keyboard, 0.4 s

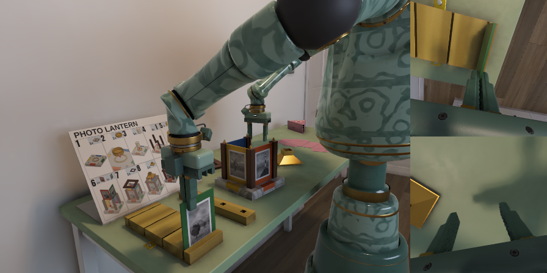R 226 308 1239, -1 100 -1, -81 0 59, 62. L -46 270 539, 0 100 0, 74 0 -68, 2. Base. Camera 394, -1 23 97, 100 5 0

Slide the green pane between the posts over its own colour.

L> r11 x2
